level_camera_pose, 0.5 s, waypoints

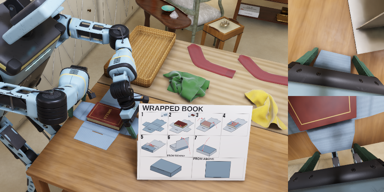R -276 977 996, -14 99 5, -35 0 -94, 110. L 19 976 880, 39 91 -15, -35 0 -94, 110. Base. Camera 991, 3 67 74, 100 -4 0
R431744499486599505465500406110 L505744470539591485465500406110 B500500500

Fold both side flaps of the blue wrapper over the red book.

R431745499486599505465500406105 L505744470539591485465500406104
